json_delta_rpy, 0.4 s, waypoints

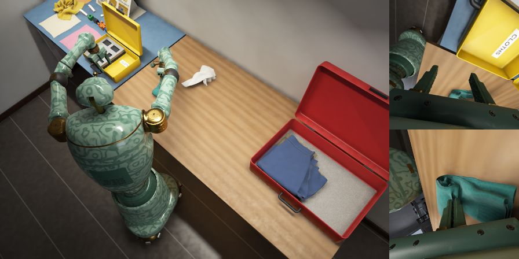R 537 -225 32, -74 22 -64, 61 -19 -77, 2. L 635 103 170, -15 -22 -96, 82 -57 0, 66. Base. Camera -707 -496 1533, 52 5 -86, -6 -99 -9

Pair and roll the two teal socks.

{"right": {"position": {"x": -0.1, "y": 0.4, "z": 0.1}, "grip": 0.16}, "left": {"position": {"x": -0.1, "y": 0.0, "z": 0.0}}}
